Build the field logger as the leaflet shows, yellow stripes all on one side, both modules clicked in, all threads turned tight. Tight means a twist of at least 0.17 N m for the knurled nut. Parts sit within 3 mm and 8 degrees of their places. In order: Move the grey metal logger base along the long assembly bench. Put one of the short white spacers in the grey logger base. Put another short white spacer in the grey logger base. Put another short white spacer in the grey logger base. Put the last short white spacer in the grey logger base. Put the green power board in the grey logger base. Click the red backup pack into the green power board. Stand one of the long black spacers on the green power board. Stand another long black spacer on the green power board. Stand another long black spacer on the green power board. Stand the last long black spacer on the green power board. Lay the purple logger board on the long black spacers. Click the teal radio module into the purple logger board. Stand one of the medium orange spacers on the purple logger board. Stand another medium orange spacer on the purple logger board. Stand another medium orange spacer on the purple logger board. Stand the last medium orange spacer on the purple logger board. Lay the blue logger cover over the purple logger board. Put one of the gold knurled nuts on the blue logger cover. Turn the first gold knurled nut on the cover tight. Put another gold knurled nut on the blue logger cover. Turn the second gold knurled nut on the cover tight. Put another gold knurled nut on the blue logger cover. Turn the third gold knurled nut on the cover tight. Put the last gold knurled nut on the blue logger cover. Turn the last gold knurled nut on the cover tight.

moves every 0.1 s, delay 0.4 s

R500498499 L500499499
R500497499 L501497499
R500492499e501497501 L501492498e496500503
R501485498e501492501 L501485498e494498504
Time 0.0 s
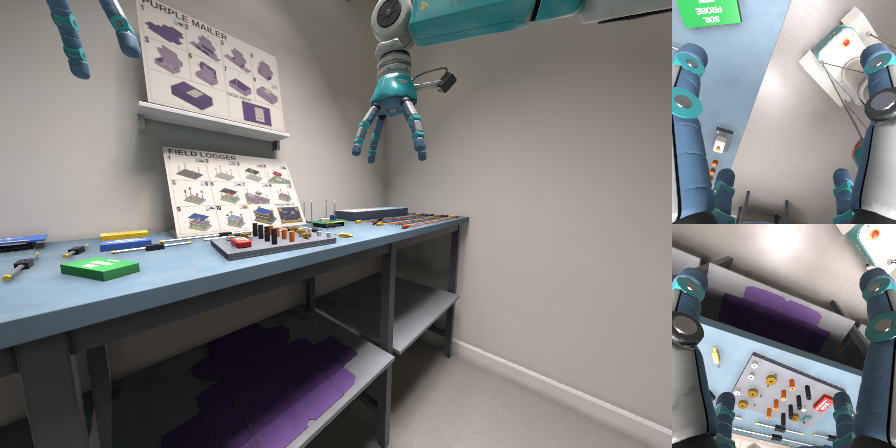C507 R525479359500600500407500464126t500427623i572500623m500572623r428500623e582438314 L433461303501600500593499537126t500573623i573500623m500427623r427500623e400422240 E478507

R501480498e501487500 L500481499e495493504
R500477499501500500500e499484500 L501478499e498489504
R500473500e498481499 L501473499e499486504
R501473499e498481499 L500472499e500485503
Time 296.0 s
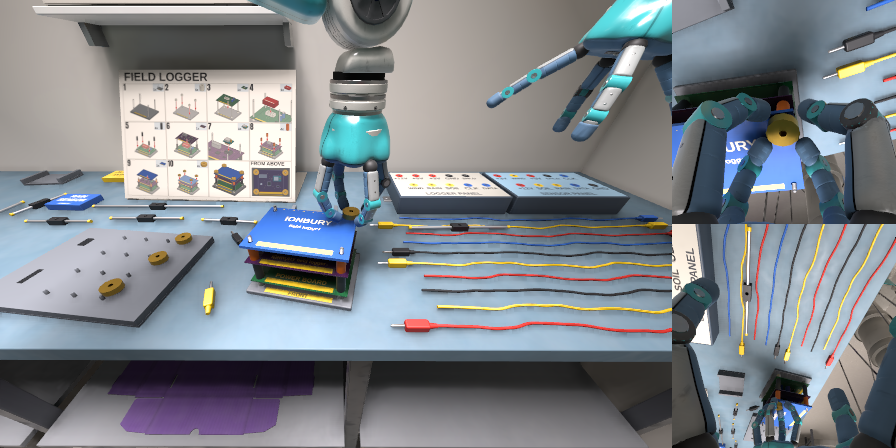C534 R575514328484599497443489418116t500435623i596500609m500565623r404500609e628461271 L506538319500600500585500552032t500523623i522500623m500478623r478500623e440465298 E500534

L500498499501445500500
L500498499500445500500
L500499499500444500500
L500499499501445500500
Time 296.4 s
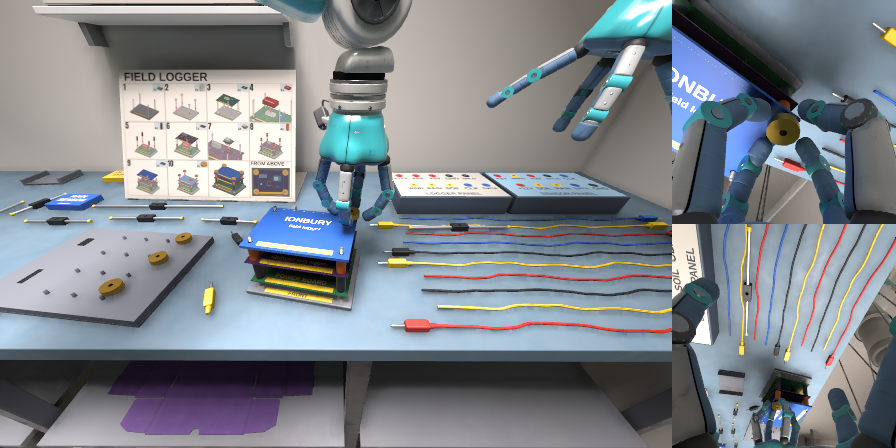C534 R575514328484599497443489418116t500435623i596500609m500565623r404500609e628461271 L506538319500600500517500598032t500523623i522500623m500478623r478500623e440464298 E500534

L500498499501445500500t500497500i497500500m500504500r504500500
L500498499501444499500t500490500i490500500m500510500r510500500
L500499499501448499500t500497499i495500498m500505498r505500498
L499499499500468500500t500499500i498500500m500502500r502500500
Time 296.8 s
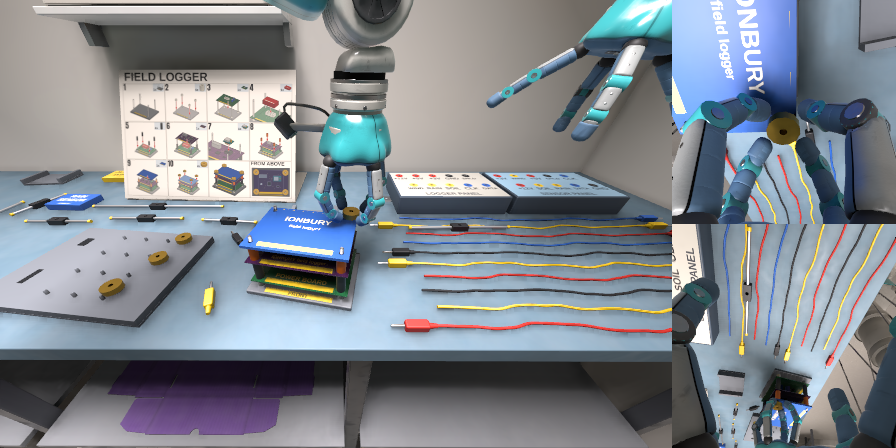C534 R575514328484599497443489418116t500435623i596500609m500565623r404500609e628461271 L506538319500600500438500578032t500523623i522500623m500478623r478500623e441462298 E500534

Lt500497499i496500498m500504498r504500498
Lt500491497i488500495m500512495r512500495
L500498499500500500500t500487494i481500491m500519491r519500491
L500498499500503500500t500487493i480500489m500520489r520500489
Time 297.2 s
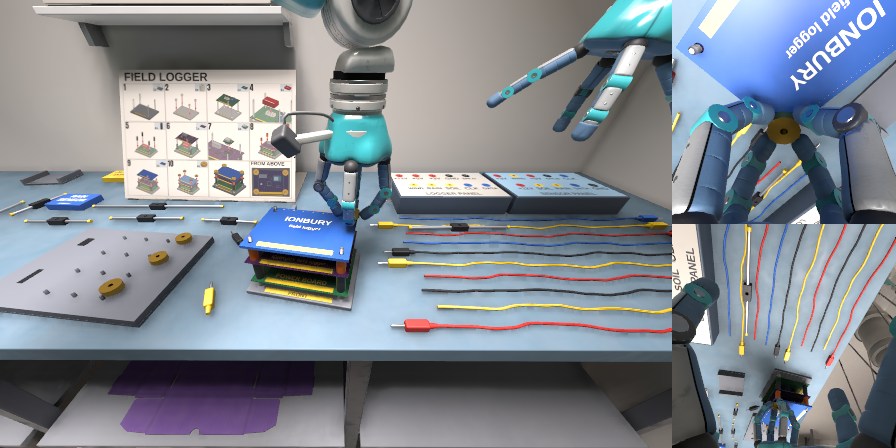C534 R575514328484599497443489418116t500435623i596500609m500565623r404500609e628461271 L506538319500600501400500508022t500518623i518500623m500483623r483500623e441460298 E500534

L500498499500523500500i481500490r519500490
L500498499500545500500m500519490
L500498499500554500500t500488494
L500498499500555500500
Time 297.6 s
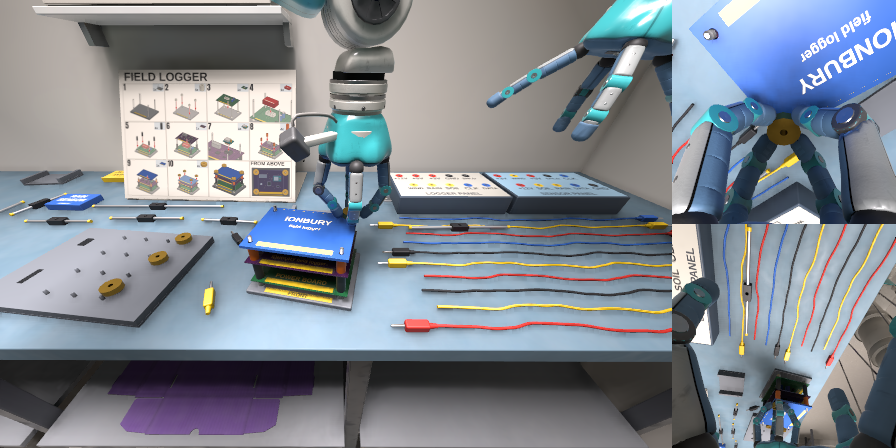C534 R575514328484599497443489418116t500435623i596500609m500565623r404500609e628461271 L506538319500600500400500499020t500517623i517500622m500483623r484500622e441460298 E500534

L500498499500555500500
L500498499499555500500
L500498500500556501500
L500498500500556500500
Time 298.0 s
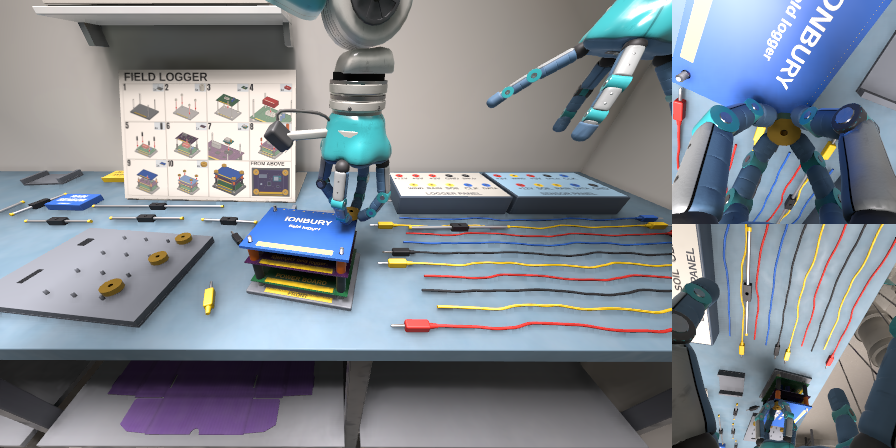C534 R575514328484599497443489418116t500435623i596500609m500565623r404500609e628461271 L506538319500600500414500552019t500516622i516500622m500484622r484500622e441461298 E500534

L500498499500555500500
L500498500500555500500
L500498500500556500500
L501498500500556500500
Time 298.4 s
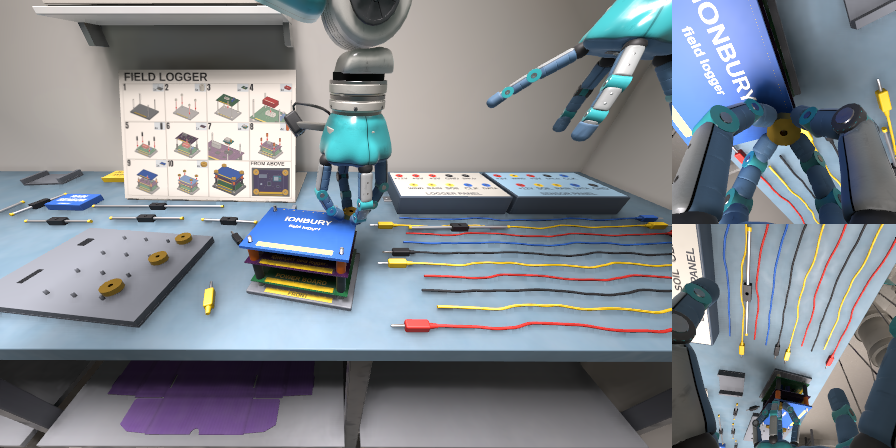C534 R575514328484599497443489418116t500435623i596500609m500565623r404500609e628461271 L506538319500600500482500598019t500516622i516500622m500484622r484500622e440463298 E500534

L501498500500555500500
L501498500500555500500
L501498500500556500500
L501498499500555500500
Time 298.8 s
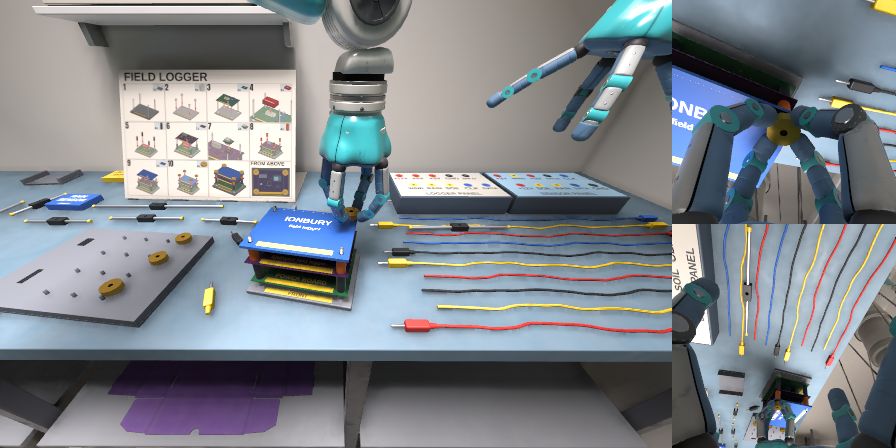C534 R575514328484599497443489418116t500435623i596500609m500565623r404500609e628461271 L506538319500600500561500579019t500516622i516500622m500484622r484500622e439465298 E500534

L501498499500555500500
L501498499500556500500
L501498499500556500500
L501498499499556500500
